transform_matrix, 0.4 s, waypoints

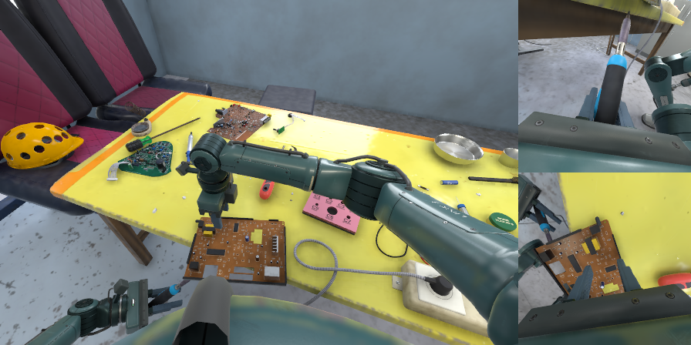R 467 22 664, 0 1 -100, 93 -36 0, 44. L 359 173 466, 16 -93 -34, -99 -17 -1, 26. Base. Head -10 45. Camera 109 -14 1165, 70 -12 -71, -17 -99 0
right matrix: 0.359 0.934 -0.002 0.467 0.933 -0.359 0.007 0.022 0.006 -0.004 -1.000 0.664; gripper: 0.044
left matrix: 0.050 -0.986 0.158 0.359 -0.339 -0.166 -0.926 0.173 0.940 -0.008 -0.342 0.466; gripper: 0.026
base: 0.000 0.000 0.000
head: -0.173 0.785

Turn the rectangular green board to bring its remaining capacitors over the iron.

right matrix: 0.228 0.974 -0.004 0.459 0.974 -0.228 0.013 0.062 0.012 -0.007 -1.000 0.664
left matrix: 0.050 -0.986 0.158 0.359 -0.339 -0.165 -0.926 0.173 0.939 -0.007 -0.343 0.466; gripper: 0.000
